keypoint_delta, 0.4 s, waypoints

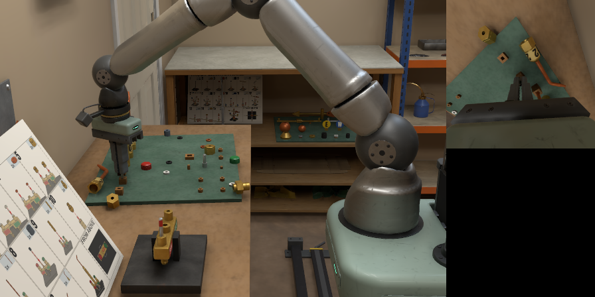R -242 499 1243, 2 100 4, -85 0 53, 4. Base. Camera 549, -1 35 94, 100 2 0

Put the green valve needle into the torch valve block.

R507449483495499502503499497
